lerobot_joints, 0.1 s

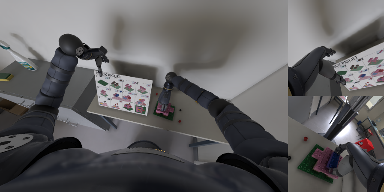R joints 50 20 -70 64 85 -100 -124, 448 -119 848, -1 -1 -100, -97 26 1, 57, tips 15 11 124, 24 82 125, 6 83 125, -10 43 56, -22 42 51. L joints 35 42 -17 117 40 -98 31, 534 282 1111, 0 0 -100, -100 0 0, 96, tips 15 12 123, 21 -106 124, 4 -106 125, -13 -107 122, -28 -104 102. Torso joints 812. Base. Camera 116 6 1508, 52 5 -85, 9 -100 0
{"right_j1.pos": 50.4, "right_j2.pos": 19.5, "right_j3.pos": -69.7, "right_j4.pos": 63.9, "right_j5.pos": 85.3, "right_j6.pos": -100.0, "right_j7.pos": -123.7, "right_grip.pos": 59, "right_thumb_x.pos": 15.1, "right_thumb_y.pos": 10.6, "right_thumb_z.pos": 124.4, "right_index_x.pos": 24.2, "right_index_y.pos": 82.4, "right_index_z.pos": 125.1, "right_middle_x.pos": 6.3, "right_middle_y.pos": 82.7, "right_middle_z.pos": 124.9, "right_ring_x.pos": -9.8, "right_ring_y.pos": 42.8, "right_ring_z.pos": 56.2, "right_little_x.pos": -21.6, "right_little_y.pos": 41.6, "right_little_z.pos": 51.1, "left_j1.pos": 35.2, "left_j2.pos": 42.4, "left_j3.pos": -17.3, "left_j4.pos": 117.2, "left_j5.pos": 39.8, "left_j6.pos": -97.6, "left_j7.pos": 30.6, "left_grip.pos": 100, "left_thumb_x.pos": 15.1, "left_thumb_y.pos": 12.0, "left_thumb_z.pos": 123.1, "left_index_x.pos": 21.1, "left_index_y.pos": -105.7, "left_index_z.pos": 124.2, "left_middle_x.pos": 4.0, "left_middle_y.pos": -106.2, "left_middle_z.pos": 125.3, "left_ring_x.pos": -12.5, "left_ring_y.pos": -106.9, "left_ring_z.pos": 121.5, "left_little_x.pos": -28.1, "left_little_y.pos": -104.4, "left_little_z.pos": 102.2, "t1.pos": 811.8, "forward.pos": 0.0, "left.pos": 0.0, "turn_left.pos": 0.0}

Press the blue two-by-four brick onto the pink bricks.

{"right_j1.pos": 49.7, "right_j2.pos": 18.7, "right_j3.pos": -70.2, "right_j4.pos": 61.9, "right_j5.pos": 84.6, "right_j6.pos": -99.0, "right_j7.pos": -125.2, "right_grip.pos": 44, "right_thumb_x.pos": 19.1, "right_thumb_y.pos": 56.8, "right_thumb_z.pos": 110.8, "right_index_x.pos": 22.2, "right_index_y.pos": 57.8, "right_index_z.pos": 120.3, "right_middle_x.pos": 5.4, "right_middle_y.pos": 60.7, "right_middle_z.pos": 119.5, "right_ring_x.pos": -9.9, "right_ring_y.pos": 42.7, "right_ring_z.pos": 56.0, "right_little_x.pos": -21.2, "right_little_y.pos": 41.6, "right_little_z.pos": 51.1, "left_j1.pos": 35.5, "left_j2.pos": 42.3, "left_j3.pos": -17.5, "left_j4.pos": 116.8, "left_j5.pos": 39.7, "left_j6.pos": -97.6, "left_j7.pos": 30.4, "left_grip.pos": 100, "left_thumb_x.pos": 15.1, "left_thumb_y.pos": 12.0, "left_thumb_z.pos": 123.1, "left_index_x.pos": 21.1, "left_index_y.pos": -105.7, "left_index_z.pos": 124.2, "left_middle_x.pos": 4.0, "left_middle_y.pos": -106.2, "left_middle_z.pos": 125.3, "left_ring_x.pos": -12.5, "left_ring_y.pos": -106.9, "left_ring_z.pos": 121.5, "left_little_x.pos": -28.1, "left_little_y.pos": -104.4, "left_little_z.pos": 102.2, "t1.pos": 811.1, "forward.pos": 0.0, "left.pos": 0.0, "turn_left.pos": 0.0}
